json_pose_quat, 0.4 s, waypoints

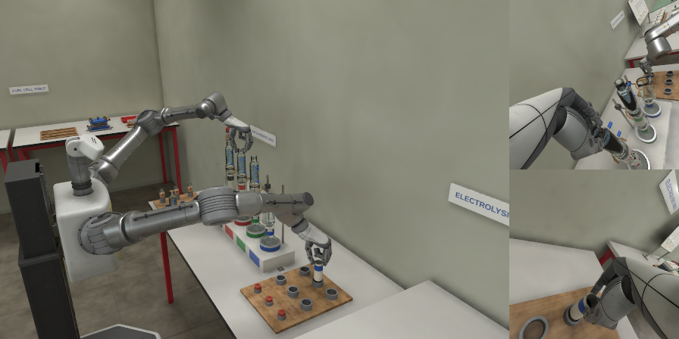R 767 -436 112, 3 -3 -100, 71 -71 4, 15, tips 15 28 134, 17 70 136, 7 47 74, -11 44 66. L 706 60 415, 1 -4 -100, -81 58 -3, 20, tips 15 -29 134, 27 -64 136, 7 -66 136, -11 -47 60. Base. Camera 13 -1412 924, 43 83 -35, 89 -46 -2
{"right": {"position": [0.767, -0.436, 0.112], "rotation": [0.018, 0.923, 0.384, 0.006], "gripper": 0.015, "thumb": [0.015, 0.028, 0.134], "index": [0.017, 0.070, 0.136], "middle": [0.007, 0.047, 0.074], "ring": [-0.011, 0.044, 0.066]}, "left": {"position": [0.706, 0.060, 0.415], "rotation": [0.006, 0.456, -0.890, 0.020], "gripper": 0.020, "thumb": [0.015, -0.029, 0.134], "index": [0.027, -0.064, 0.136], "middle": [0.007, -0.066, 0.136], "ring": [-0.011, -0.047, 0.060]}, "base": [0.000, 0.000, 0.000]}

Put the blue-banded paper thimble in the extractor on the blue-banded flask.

{"right": {"position": [0.763, -0.419, 0.168], "rotation": [0.015, 0.926, 0.376, 0.003], "gripper": 0.000, "thumb": [0.014, 0.033, 0.133], "index": [0.017, 0.066, 0.135]}, "left": {"position": [0.702, 0.063, 0.447], "rotation": [0.006, 0.454, -0.891, 0.020], "gripper": 0.039, "thumb": [0.014, -0.020, 0.134], "index": [0.027, -0.078, 0.135], "middle": [0.007, -0.077, 0.136], "ring": [-0.011, -0.044, 0.066]}}
